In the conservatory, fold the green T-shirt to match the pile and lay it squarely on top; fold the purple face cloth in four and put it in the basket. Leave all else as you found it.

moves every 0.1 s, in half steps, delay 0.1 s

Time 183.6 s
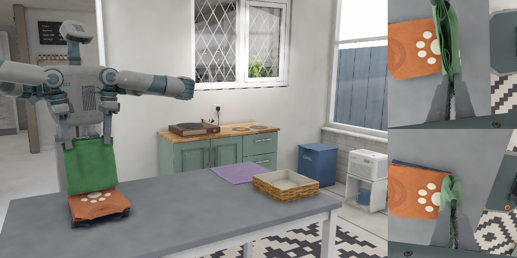C511 R379572540509599508451497587008e293491512 L410572557490599497451498587008e487521604

R515526472511498506500 L515526472512502508500
R518524468511498506500 L518524468512502508500
R521520465511498506500 L522522467512502508500
R523520462512498508500 L523520464511502506500
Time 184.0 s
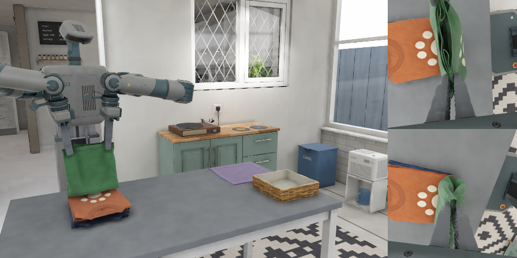C511 R381577535506599514450491586008e295496510 L412576552486599504452490587008e486524603

R523520462512498508500 L523520464511500506500
R521524465511500506500 L523522464511500506500
R520524467509500506500 L521524465509500506500
R520526467509498504500 L520526467509502506500
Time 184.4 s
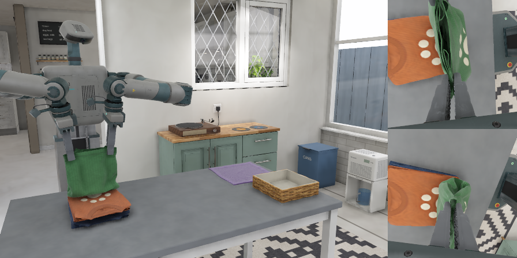C511 R385580529502598522450482585008e300500510 L416580546483598511454482587008e484527601

R518526470509498506500e541516499 L518528468509502504500
R518528468509498504500 L518528470509502504500
R518530470509500504500 L518530470509500504500
R518530470507500505500 L518530470507500505500
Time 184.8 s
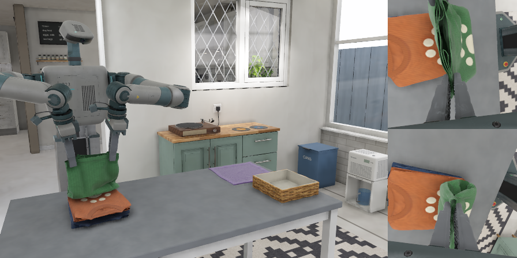C511 R388584523499596527450476583008e306504509 L419584540480596517455475586008e481529599

R517528472507498505500 L517528472507500505500
R515526476507498505500 L513526475507500505500e477502478
R510522479 L512522481
R509518486505500503500 L509518486505500503500
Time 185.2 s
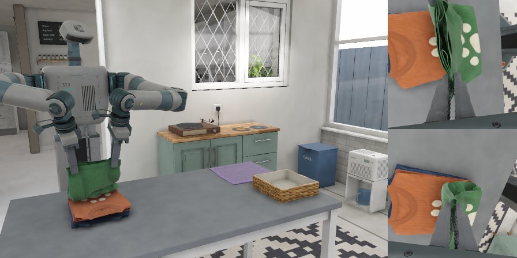C511 R391589518496595532450470581008e311508509 L422589535477595522456470585008e478532596

R505512493
R502506498 L502506498
hold
hold
